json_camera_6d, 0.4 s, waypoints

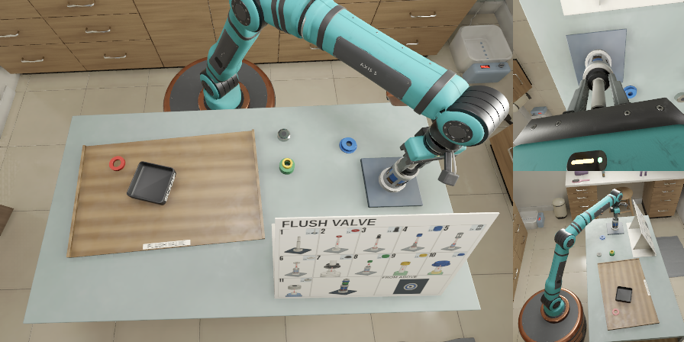R 386 -16 717, 3 36 93, -99 16 -3, 37. Base. Camera 1688, -3 -37 -93
{"arm": {"position": [0.386, -0.016, 0.717], "rotation": [0.160, 0.918, -0.362, -0.987, 0.159, -0.032], "gripper": 0.037}, "base": [0.000, 0.000, 0.000]}

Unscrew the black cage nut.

{"arm": {"position": [0.386, -0.016, 0.717], "rotation": [-0.799, 0.569, -0.196, -0.601, -0.738, 0.307], "gripper": 0.054}, "base": [0.000, 0.000, 0.000]}
